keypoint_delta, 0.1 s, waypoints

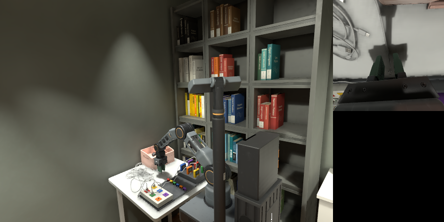R -85 720 1385, 0 100 0, 67 0 74, 24. Base. Camera 762, -1 18 98, 100 6 0

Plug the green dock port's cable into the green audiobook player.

R511495488501500499501500499 B500500500
